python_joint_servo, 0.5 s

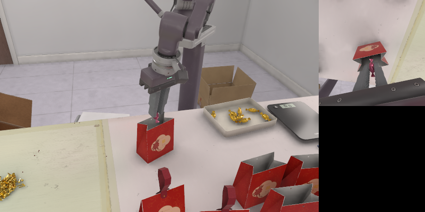R joints -40 61 -28 68 19 63 124, 561 151 157, -6 -17 -98, 94 -33 0, 15. Camera 1095 471 581, -72 -42 -55, -52 85 3
arm.servo_j([-0.706, 1.064, -0.483, 1.191, 0.329, 1.093, 2.167])
arm.gripper.move(0.015)

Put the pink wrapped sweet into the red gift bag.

arm.servo_j([-0.700, 1.136, -0.466, 1.181, 0.347, 1.031, 2.173])
arm.gripper.move(0.013)
